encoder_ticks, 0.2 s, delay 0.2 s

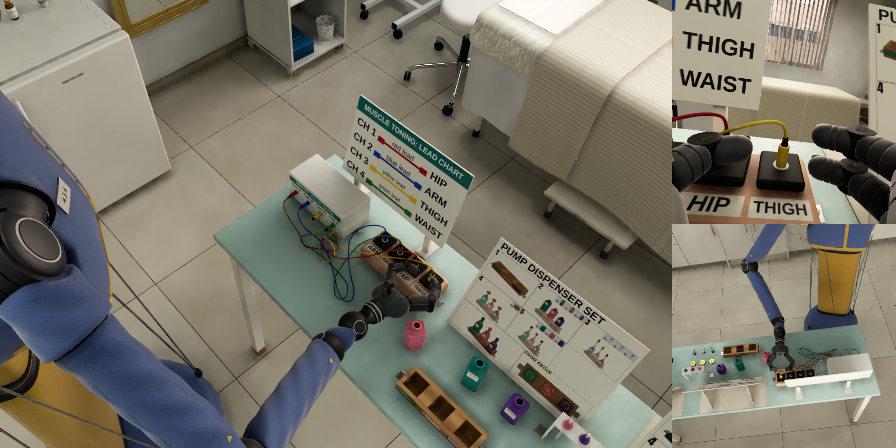R joints 28 39 -69 84 35 -8 134, 923 -205 917, 96 27 -7, 27 -96 9, 49, tips 0 -39 159, 15 33 160, -15 33 160. Torso joints 931. Base. Camera 343 -920 2337, 24 55 -80, 92 -39 0
2370,2491,1266,3002,2445,1952,3578,49,0,-39,159,15,33,160,-15,33,160,931,0,0,2048

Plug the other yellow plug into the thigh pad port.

2412,2611,1253,3163,2276,1840,3574,45,0,-35,159,15,33,160,-15,33,160,932,0,0,2048
